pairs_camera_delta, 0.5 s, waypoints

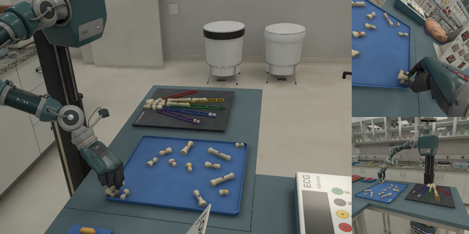R -177 192 1034, 6 87 48, 82 23 -53, 0, tips 15 37 124, 16 60 125, 6 44 72, -10 41 63, -21 39 57. Base. Camera 687, -6 -88 -47

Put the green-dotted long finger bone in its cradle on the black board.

position x=+43 y=-57 z=+69 rotation rx=-1.1 ry=-16.0 rz=-8.4 thumb thumb_x=+1 thumb_y=+8 thumb_z=-3 index index_x=+1 index_y=-8 index_z=-3 middle middle_x=+0 middle_y=+0 middle_z=-5 ring ring_x=+0 ring_y=+0 ring_z=-5 little little_x=+0 little_y=+1 little_z=-3 | base forward=+0 left=+0 turn_left=+0.0
